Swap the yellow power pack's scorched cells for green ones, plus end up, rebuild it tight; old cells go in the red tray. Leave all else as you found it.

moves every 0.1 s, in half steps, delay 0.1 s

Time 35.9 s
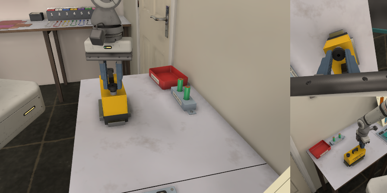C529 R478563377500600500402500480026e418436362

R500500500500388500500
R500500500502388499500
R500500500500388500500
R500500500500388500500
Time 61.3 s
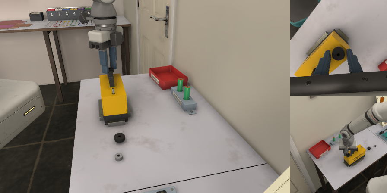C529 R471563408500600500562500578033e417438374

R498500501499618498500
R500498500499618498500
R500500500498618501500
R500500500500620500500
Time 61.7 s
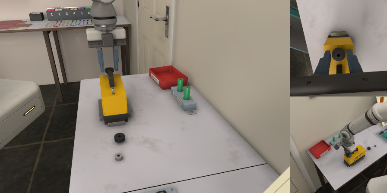C529 R471563408500600500600500507033e416438374

R500500500500620500500
R500500500499618498500
R500500500498618501500
R500500500498618501500
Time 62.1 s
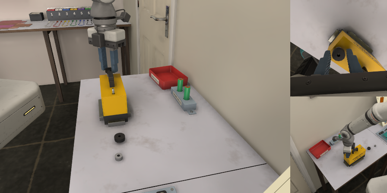C529 R471563408500600500572500430033e417438374

R500498500500618500500
R500500500499618498500
R500500500499618498500
R500500500500618500500
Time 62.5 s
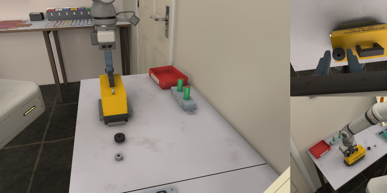C529 R471563408500600500497500400033e417438374

R500498500500620500500
R499498498500620500500
R500500500500618500500
R500500500500618500500
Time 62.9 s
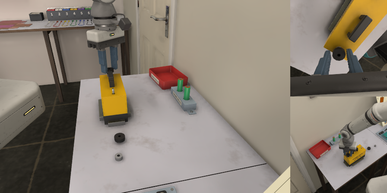C529 R471563408500600500424500435033e416438374

R500500500497618499500
R500500500497618499500
R500500500499616498500
R500500500500600500500
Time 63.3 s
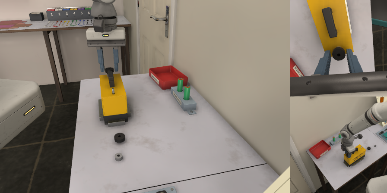C529 R471563408500600500401500512033e417438374

R500500500500578500500
R500500500500546500500
hold
hold
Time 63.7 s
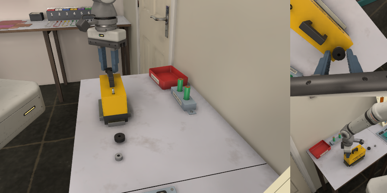C529 R471563408500600500412500547033e417438374

R500500500500500500467
hold
hold
hold
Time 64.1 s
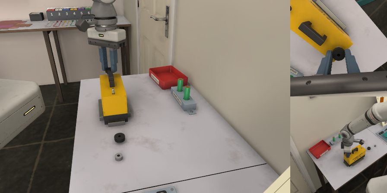C529 R471563408500600500412500548025e417438374

hold
hold
R500498500500472500500
R500498500500440500500
R500498500500410500500
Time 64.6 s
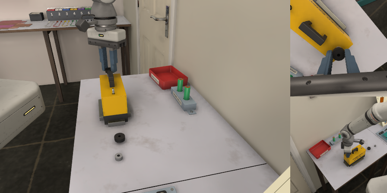C529 R471563408500600500407500536025e417438374

R500498500500394500500
R500498500501384502500
R500498500501382502500
R500498500503382501500
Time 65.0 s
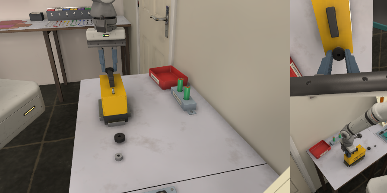C529 R471563408500600499407500463025e417438374

R500498500503382501500
R500498500501382502500
R500498500501382502500
R500498500501380502500
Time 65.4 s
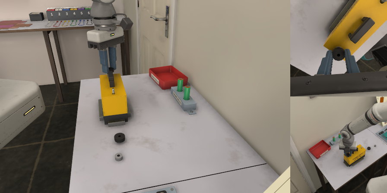C529 R471563408500600500464500407025e416438374

R500498500501380502500
R500498500501382502500
R500498500501382502500
R500498500501382502500
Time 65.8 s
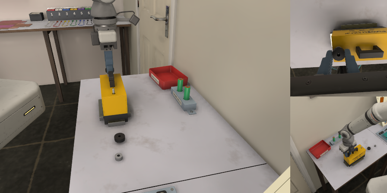C529 R471563408500600500545500411025e416438374

R498498501501380502500
R498498501501380502500
R498498501501382502500
R498498501501382502500
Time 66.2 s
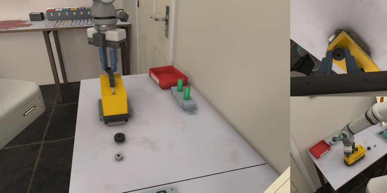C529 R471563408500600500596500474025e416438374

R498498501501382502500
R498498501501382502500
R498498501501382502500
R498498501500380500500
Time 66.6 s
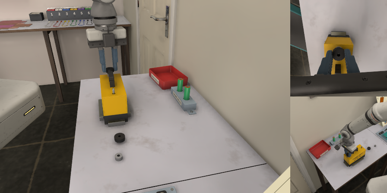C529 R471563408500600500585500553025e416438374

R498498501500380500500
R498498501501380502500
R500498500499384503500
R500498500498400501500
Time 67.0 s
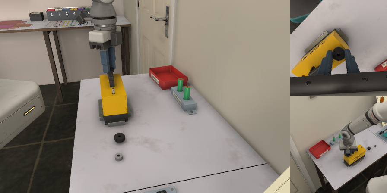C529 R471563408500600500517500598025e416438374

R500498500500422500510
R500498500500454500508
hold
hold
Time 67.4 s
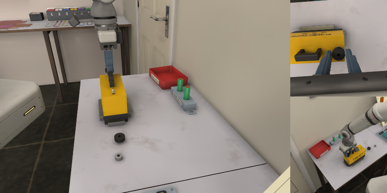C529 R471563408500600500471500596033e416437374

hold
hold
R500500500500528500500
R500500500500558500500
R500500500500588500500
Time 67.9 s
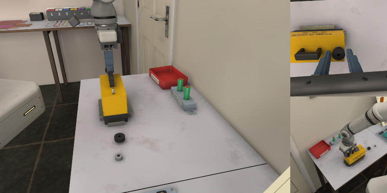C529 R471563408500600500483500599033e416438374

R498500501498606501500
R498500501498616501500
R500500500497618499500
R500500500499620498500
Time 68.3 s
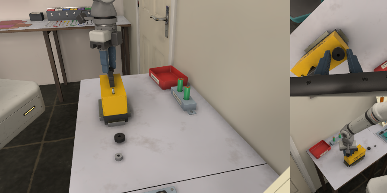C529 R471563408500600500554500584033e416438374

R500500500499620498500
R500500500500618500500
R500500500500618500500
R500500500500618500500
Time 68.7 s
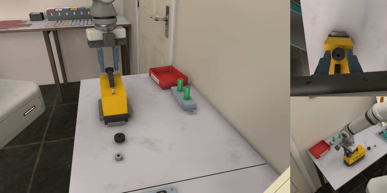C529 R471563408500600500599500517033e416438374

R500500500498618501500
R500500500498618501500
R500500500499620498500
R499498498499620498500
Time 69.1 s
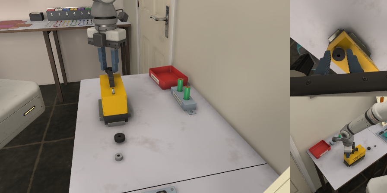C529 R471563408500600500579500438033e416438374

R499498498500618500500
R500500500500618500500
R501502502500618500500
R500500500500618500500
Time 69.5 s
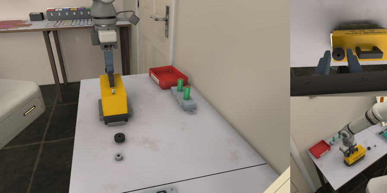C529 R471563408500600500507500400033e416438374

R500500500500618500500
R500500500498620501500
R498500501498620501500
R500500500499618498500
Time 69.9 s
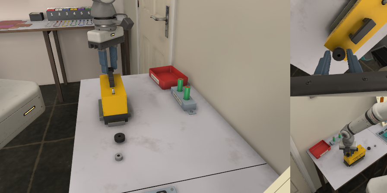C529 R471563408499600500431500428033e417438374

R500498500499618498500
R500498500499618498500
R500500500500616500500
R500500500500600500500
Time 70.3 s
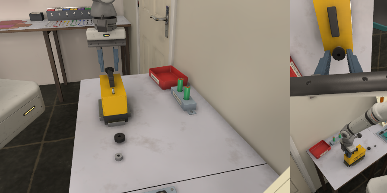C529 R471563408500600500400500502033e416438374

R500500500500578500500
R500500500500546500500
hold
hold
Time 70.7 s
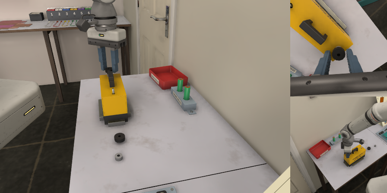C529 R471563408500600500412500547033e417438374

R500500500500498500467
hold
hold
hold
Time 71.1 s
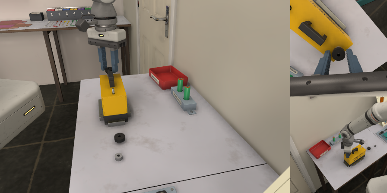C529 R471563408500600500412500547028e417438374

hold
hold
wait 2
R500500500500472500500
R500500500500442500500
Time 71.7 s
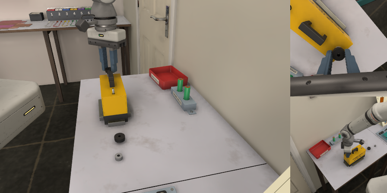C529 R471563408500600500411500546025e417438374

R500500500500412500500
R500498500500394500500
R500498500500384500500
R500498500500382500500
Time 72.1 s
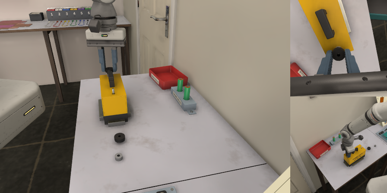C529 R471563408500600500401500483025e416438374

R500498500501382502500
R500498500501382502500
R502498499501382502500
R502498499502380499500
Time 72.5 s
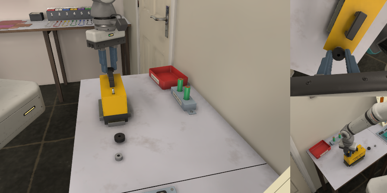C529 R471563408500600500454500411025e417438374

R500498500502380499500
R500498500502382499500
R501498502501382502500
R501498502501382502500
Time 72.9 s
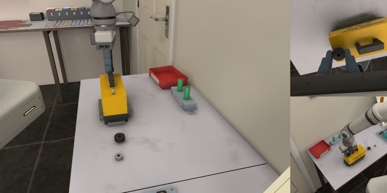C529 R471563408500600500525500403025e416438374

R501498502501382502500
R501498502503382501500
R501498502503380501500
R501498502503380501500
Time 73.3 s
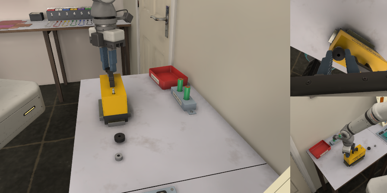C529 R471563408500600500589500454025e417438374

R498500501501382502500
R498500501500382500500
R498498501501382502500
R498498501501380502500
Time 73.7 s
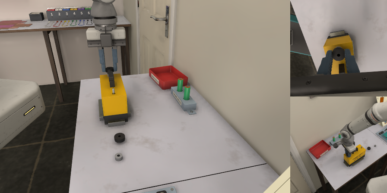C529 R471563408501600500594500535025e416438374

R501498502501380502500
R498498501501382502500
R498498501501382502500
R498498501500384500500
